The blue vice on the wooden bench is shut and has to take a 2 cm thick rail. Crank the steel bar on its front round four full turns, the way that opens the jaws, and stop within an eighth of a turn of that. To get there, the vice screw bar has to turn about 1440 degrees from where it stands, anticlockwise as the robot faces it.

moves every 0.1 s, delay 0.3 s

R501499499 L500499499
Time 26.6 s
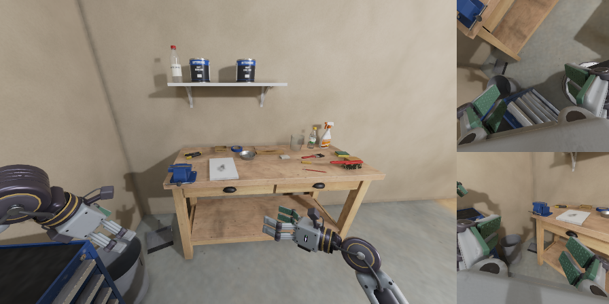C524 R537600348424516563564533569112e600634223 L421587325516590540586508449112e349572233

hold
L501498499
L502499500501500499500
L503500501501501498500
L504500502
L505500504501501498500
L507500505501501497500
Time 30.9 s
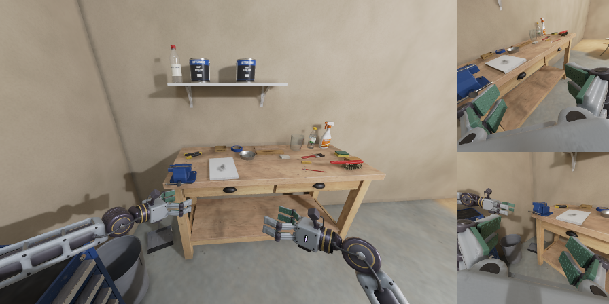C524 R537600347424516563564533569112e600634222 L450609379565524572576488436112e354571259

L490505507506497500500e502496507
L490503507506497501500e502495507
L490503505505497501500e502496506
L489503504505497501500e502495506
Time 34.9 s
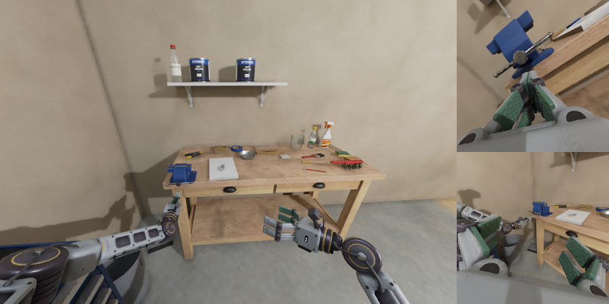C524 R537600347424516563564533569112e600633221 L426647428494499600595530506000e392590296

hold
L500498498
L500496497
hold
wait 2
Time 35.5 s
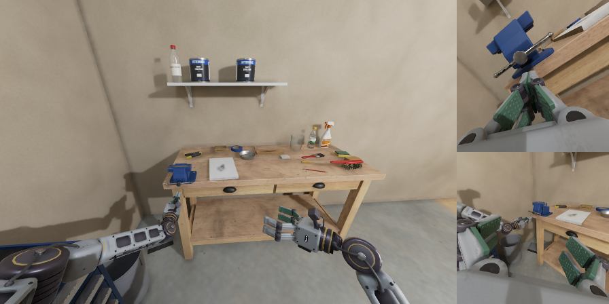C524 R537600347424516563564533569112e600633222 L426647428494499600595530506000e392590296

L502500505
L504502511
L507503517499500500500
L511502520
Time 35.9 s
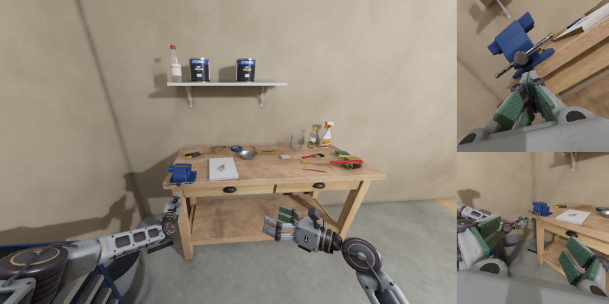C524 R537600347424516563564533569112e600633222 L426647429494499600595530506000e393590296

L515497520
L517493518
L518487514
L518483509
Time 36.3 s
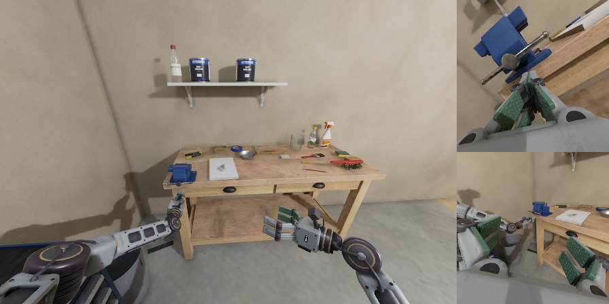C524 R537600347424516563564533569112e600633222 L430648437494500600595531505000e401592300

L516478504e505489506
L512472500
L505462499
L499451498501500500500
